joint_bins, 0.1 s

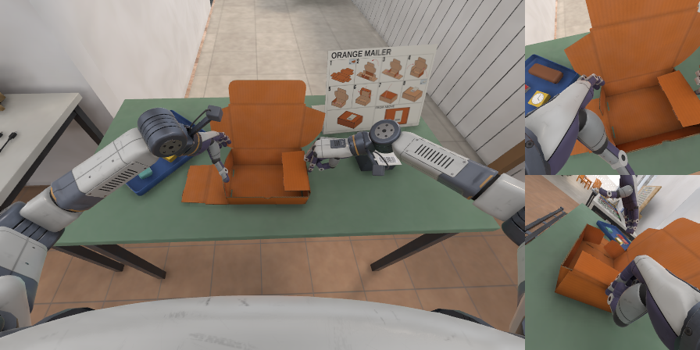R joints 53 52 -69 89 122 -50 -73, 530 -153 865, 4 34 -94, 13 93 34, 0, tips 21 44 81, 17 48 125, 6 44 74, -10 40 66, -22 39 60. L joints 43 43 -49 121 48 -78 78, 498 94 937, -14 -49 -86, -97 -11 21, 96, tips 15 36 106, 21 -129 107, 4 -130 108, -12 -130 105, -31 -125 84. Torso joints 702. Base. Head 0 55. Camera 123 0 1403, 58 0 -82, 0 -100 0

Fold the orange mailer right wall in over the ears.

133 126 126 124 134 120 123 0 128 128 128 128 128 128 128 128 128 128 128 128 128 128 128 127 128 127 122 129 131 125 255 128 127 129 128 129 129 128 130 130 128 129 128 128 129 129 128 128 128 128 128 128
